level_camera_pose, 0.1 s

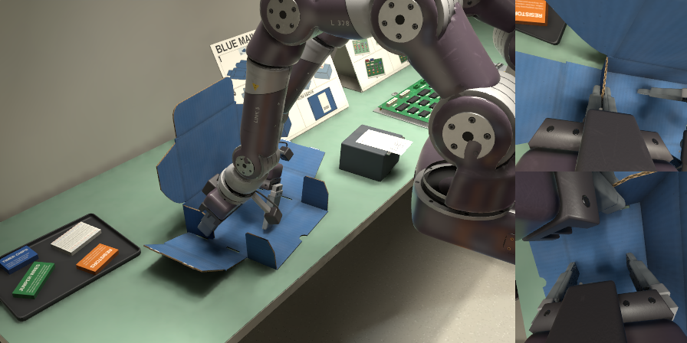R -19 682 934, -19 94 -30, -85 0 53, 90. L -95 661 870, -42 86 28, 54 -1 84, 6. Base. Camera 701, 0 52 85, 100 0 0
R495670483481594470415500553090 L476665467458586528554499584006 B500500500

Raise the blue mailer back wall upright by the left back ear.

R496672484481594471416500554090 L476666468459587527554499584005
